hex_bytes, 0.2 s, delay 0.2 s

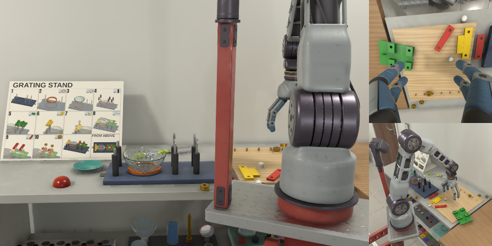R 340 289 1221, -1 100 0, -100 -1 -1, 104, tips 19 -60 147, 18 60 147, -18 59 147, -18 -60 147. Base. Camera 1281, 0 22 97, 100 0 0

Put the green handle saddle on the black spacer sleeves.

7CD6168E98037F88F02C1800800800800800800800800800800800800800800800
